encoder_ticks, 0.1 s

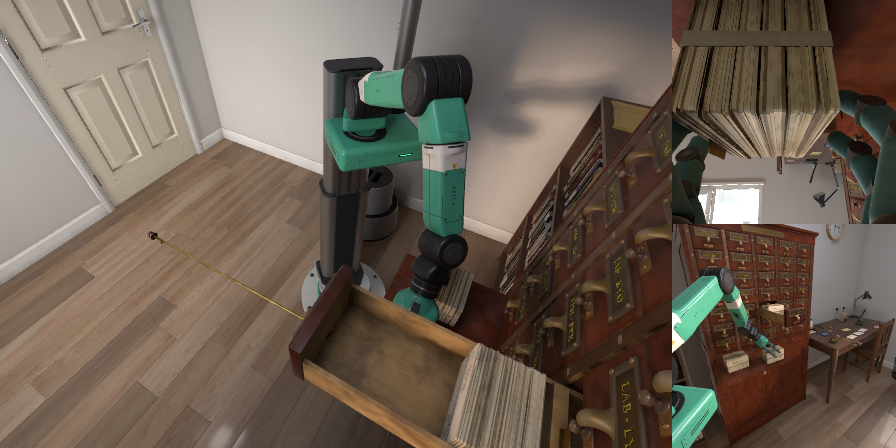R joints 3 57 95 -95 26 41, 696 -139 954, 45 -46 -77, 71 70 0, 96, tips 19 -68 146, 18 44 148, -18 44 148, -18 -70 148. Torso joints 920. Camera 913 -352 1637, -66 21 -73, 27 96 3
2078,2692,3124,962,2343,2518,96,19,-68,146,18,44,148,-18,44,148,-18,-70,148,920

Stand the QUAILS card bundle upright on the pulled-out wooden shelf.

2072,2661,3144,993,2345,2490,126,18,-72,147,18,70,146,-18,71,146,-18,-75,147,920
